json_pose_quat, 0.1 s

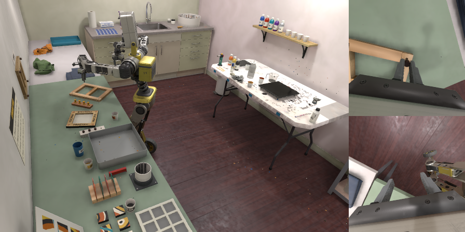R 320 -320 122, 0 0 -100, -99 13 0, 70. L 555 -36 71, 11 -1 -99, -10 -100 0, 14. Base. Camera -582 1846 1097, 11 -82 -56, -98 -18 6
{"right": {"position": [0.320, -0.320, 0.122], "rotation": [0.000, 0.661, -0.750, 0.000], "gripper": 0.070}, "left": {"position": [0.555, -0.036, 0.071], "rotation": [0.004, 0.997, -0.048, 0.055], "gripper": 0.014}, "base": [0.000, 0.000, 0.000]}

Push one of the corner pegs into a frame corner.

{"right": {"position": [0.320, -0.320, 0.121]}, "left": {"position": [0.553, -0.037, 0.061], "rotation": [0.004, 0.998, -0.048, 0.044], "gripper": 0.000}}
